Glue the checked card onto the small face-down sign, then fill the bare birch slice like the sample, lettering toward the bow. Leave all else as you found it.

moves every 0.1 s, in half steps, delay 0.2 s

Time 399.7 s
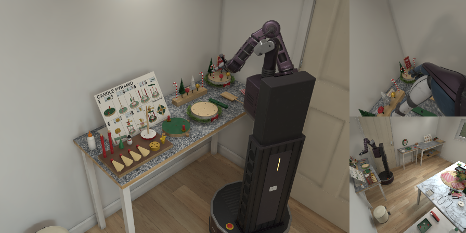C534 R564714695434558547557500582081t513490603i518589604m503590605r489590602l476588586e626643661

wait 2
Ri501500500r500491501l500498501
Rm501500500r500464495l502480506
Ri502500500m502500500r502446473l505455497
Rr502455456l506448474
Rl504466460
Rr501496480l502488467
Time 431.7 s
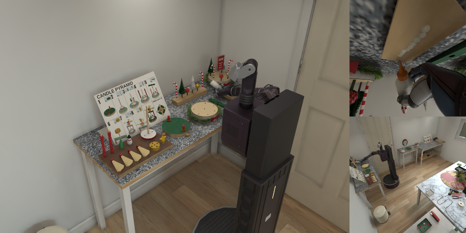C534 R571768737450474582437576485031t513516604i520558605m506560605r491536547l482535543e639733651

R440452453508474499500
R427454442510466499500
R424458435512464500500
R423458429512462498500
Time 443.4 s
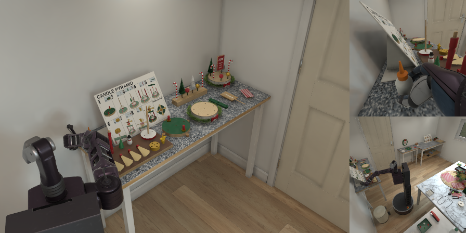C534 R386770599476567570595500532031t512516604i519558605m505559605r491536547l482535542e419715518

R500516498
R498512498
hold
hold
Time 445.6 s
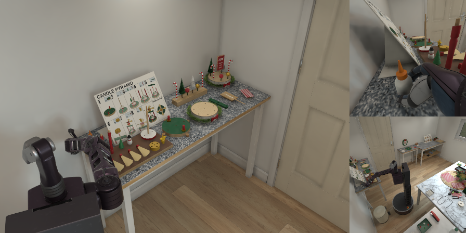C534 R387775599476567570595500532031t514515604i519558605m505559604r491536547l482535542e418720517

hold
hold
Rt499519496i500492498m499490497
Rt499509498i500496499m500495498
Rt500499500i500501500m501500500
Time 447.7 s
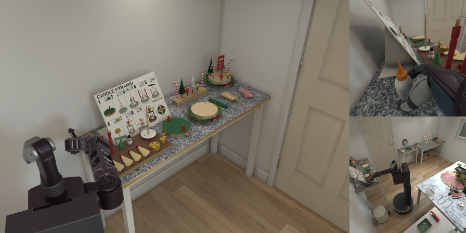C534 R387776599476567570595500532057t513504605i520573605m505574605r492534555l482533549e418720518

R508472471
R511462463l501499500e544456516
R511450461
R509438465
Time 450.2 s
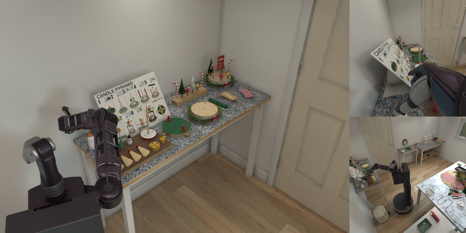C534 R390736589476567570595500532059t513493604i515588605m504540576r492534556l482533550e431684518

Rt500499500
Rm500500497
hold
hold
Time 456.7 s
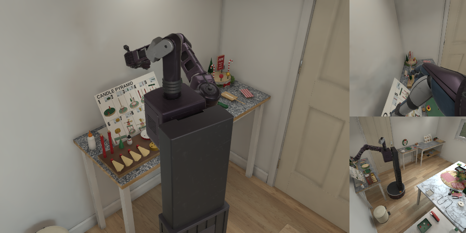C534 R459686656464567565588500548061t513489603i513589604m505537563r492534556l482533550e512634593

B514431515
B514432514
B514433514
R499498496 B513435514
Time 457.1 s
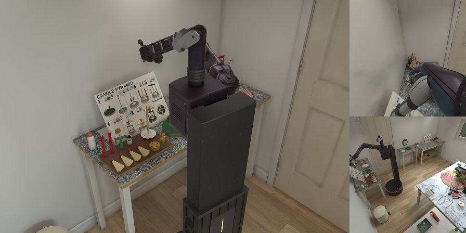C534 R472686672462567564586500551061t513489603i513589604m505537563r492534556l482533550e525634608

B513436513
B513436513
B512439513
B512439513
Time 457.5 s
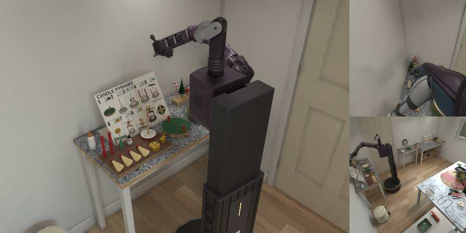C534 R485686689459567562584500555061t513489603i513589604m505537563r492534556l482533550e541634628

B512443512
B511444511
B510447511
B510450511
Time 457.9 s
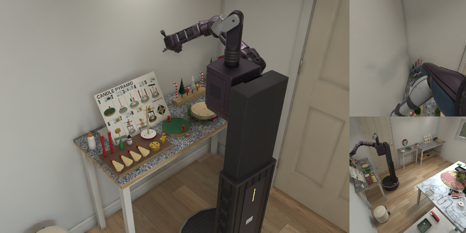C534 R499686708457567560581500558061t513489603i513589604m505537563r492534556l482533550e558634651

B510452510
B509455509
B508457509
B508462508
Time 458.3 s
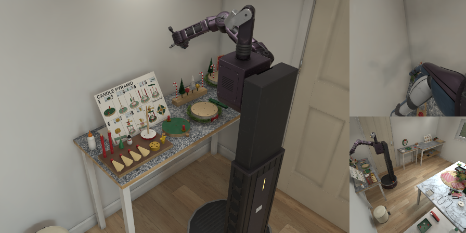C534 R507686722455567559579500561061t513489603i513589604m505537563r492534556l482533550e569634667

B507464508
B506468507
B505472506
B505475505
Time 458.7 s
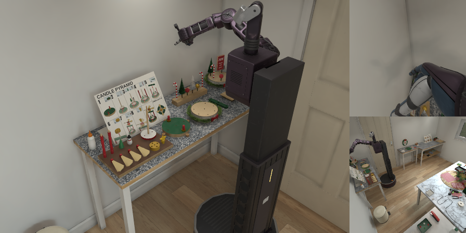C534 R513686731454567558578500562061t513489603i513589604m505537563r492534556l482533550e575634676

B504479504
B504483503
B503487503
B502491502
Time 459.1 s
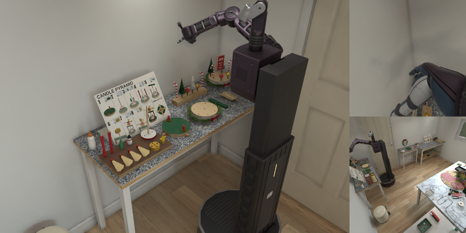C534 R518686739453567557577500564061t513489603i513589604m505537563r492534556l482533550e581634686

B501495501
hold
hold
hold
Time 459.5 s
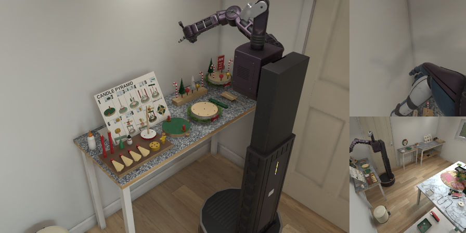C534 R519686741453567557577500564061t513489603i513589604m505537563r492534556l482533550e582634688

hold
hold
hold
hold
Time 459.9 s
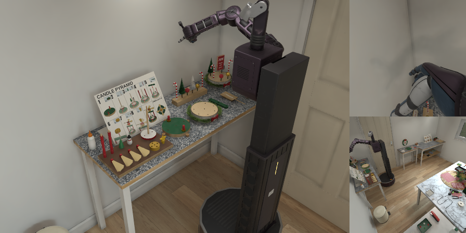C534 R518686740453567557577500564061t513489603i513589604m505537563r492534556l482533550e582634688

hold
R503504494496502501500t500508502i500493502
R507512495491504505500t500510503i500489503
R515526496483508508500t500507501i500494501
R521538495476512511500t500508501i500491501m500500499r500500499
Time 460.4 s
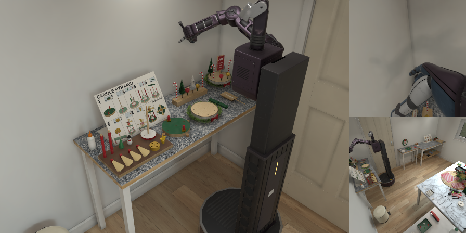C534 R519687740452568556578503563053t513495605i513583605m505537563r492534556l482533550e583634689

R527548494472516514500t500513501i500486501m500500497r500500497l500500498
R529550492470518514500t500498499i500502499m501500500r500501500l500500501
R532550490468518514500i500507499m500500501r500500501l500500501
R530550490468518516500
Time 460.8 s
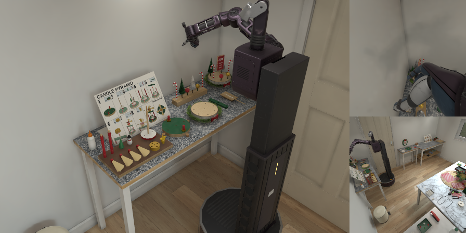C534 R524697739451573548582520553037t513505606i513572607m505537561r492534554l482533549e587638692

R530548490468520516500
R532548488468522514500
R532546488470522514500
R532546488470524514500
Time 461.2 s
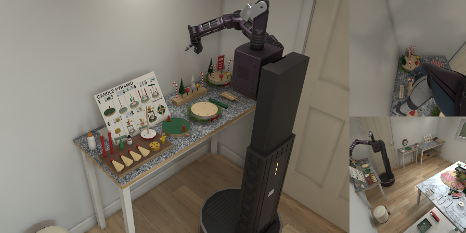C534 R529705738449577539585537537050t513497604i513582605m505537562r492534556l482533550e591642695

R532544488470524514500
R532544488470526512500
R532542486472526512500
R532540486472526512500
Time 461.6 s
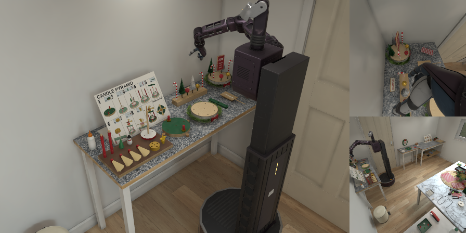C534 R536715736447579531585551513050t513497604i513582605m505537562r492534556l482533550e597647699

R532540486472528512500
R534540489474528511500
R534538489474528511500
R534536489474530511500
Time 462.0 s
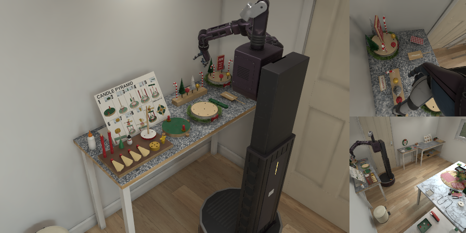C534 R542724733446580526580558487050t513497604i513582605m505537562r492534556l482533550e603653701

R534536489475530509500
R534534489475530509500
R532532488477532509500
R534532489477532507500
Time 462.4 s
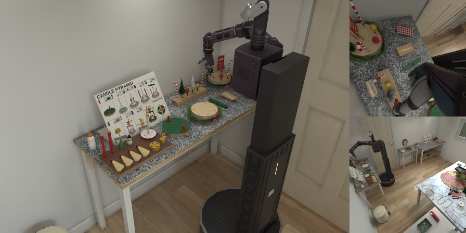C534 R549732731445581522569559458050t513497604i513582605m505537562r492534556l482533550e611660703

R536532491477532507500
R536532491477532507500
R535530493479534507500
R535528493479534507500
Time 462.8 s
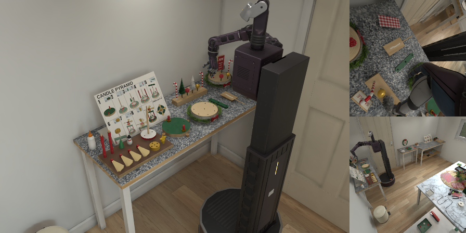C534 R556739730446581522554553435050t513497604i513582605m505537562r492534556l482533550e618665703

R535528493481534505500
R537528493481534503500e533514496
R537526495481536503500e529514498
R537526495481536505500
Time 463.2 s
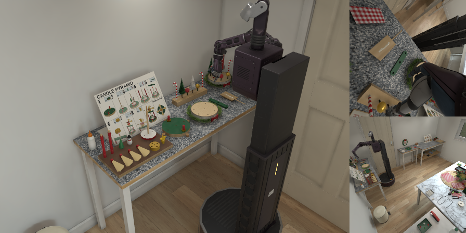C534 R564745729448582523534544417050t513497604i513582605m505537562r492534556l482533550e624669702

R539526495481536503500
R539524497481534503500
R538524499481536503500
R540524500484538502500
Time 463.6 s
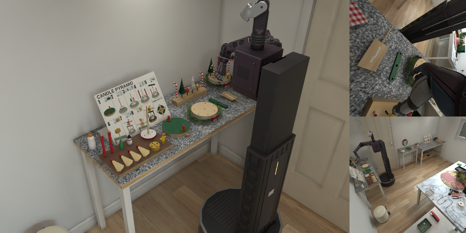C534 R570750728452584524514535407050t513497604i513582605m505537562r492534556l482533550e629671702

R543524498484538502500
R542522500486536502500
R544522500486536502500
R542522502486538500500
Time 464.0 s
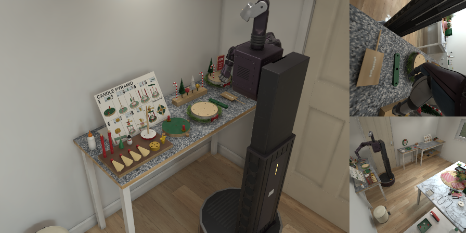C534 R580755729457586526485522404050t513497604i513582605m505537562r492534556l482533550e637675700

R544520504486538500500
R544520504486538500500
R548520505488538500500
R548520505488538500500
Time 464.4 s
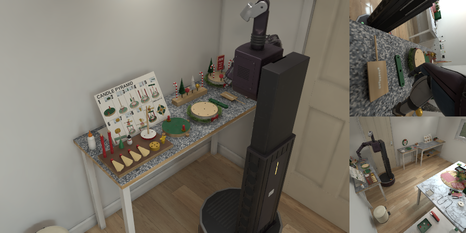C534 R589760730464589528460512409050t513497604i513582605m505537562r492534556l482533550e643678697

R548518505490538501500
R550518507490540499500
R552516507490540499500
R552514507490538499500
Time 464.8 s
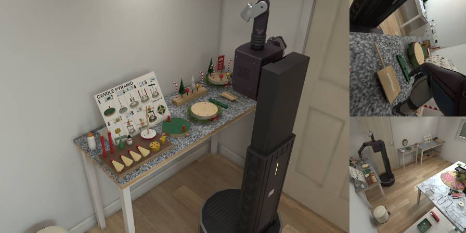C534 R599764731472591530437506422050t513497604i513582605m505537562r492534556l482533550e650679695

R553514507490540499500
R553514509492540499500
R555512510492540499500
R555512510494538499500
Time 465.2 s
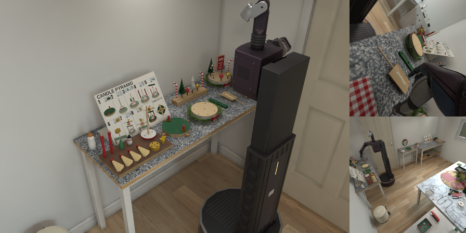C534 R609767733480593530420502439050t513497604i513582605m505537562r492534556l482533550e654680693

R553510509494536499500
R549508509496534499500
R535504507498526500500
R524502503498518498500
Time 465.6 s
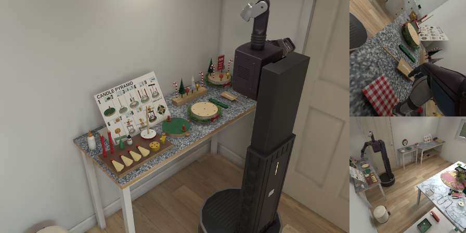C534 R620769735488595529408500462050t513497604i513582605m505537562r492534556l482533550e659680690

R510500501
R502500500500502500500
hold
hold
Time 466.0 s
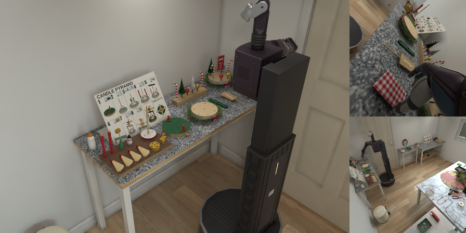C534 R625770736492595530404500472050t513497604i513582605m505537562r492534556l482533550e661679689

hold
hold
hold
R496500497
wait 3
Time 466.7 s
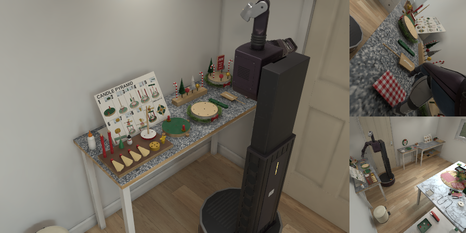C534 R624770736491595530404500472050t513497604i513582605m505537562r492534556l482533550e661680689

R498506500
R496516501500502500500
R494528503
R494536503
R495538503
